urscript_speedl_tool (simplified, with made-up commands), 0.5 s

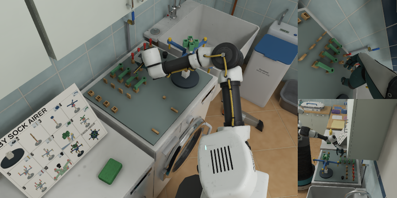R -22 895 904, 25 93 26, -66 -3 75, 32, tips 15 23 125, 24 69 126, 6 70 126, -10 40 66, -21 39 59. Base. Camera 1901, 0 79 62, 100 0 0

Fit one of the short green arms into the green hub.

speedl(in_tool([0.086, 0.015, 0.061, -0.06, -0.04, -0.29]), a=5)
rq_move(177)
set_thumb([0.000, 0.000, 0.001])
set_index([0.000, 0.000, 0.000])
set_middle([0.000, 0.000, 0.000])
set_ring([0.000, 0.000, 0.000])
set_little([0.000, 0.000, 0.000])
set_base([0.000, 0.000, 0.000])
